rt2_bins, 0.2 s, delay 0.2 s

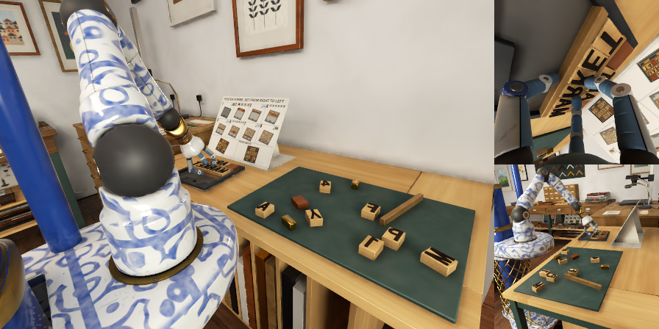R 419 390 41, 52 8 -85, 84 13 53, 40, tips 0 -39 146, 20 11 147, -19 11 146. Base. Camera -40 -371 372, 62 70 -36, 73 -68 -7

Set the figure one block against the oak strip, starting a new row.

0 127 127 137 125 151 128 184 128 128 128 128 128 128 128 128 128 128 128 128
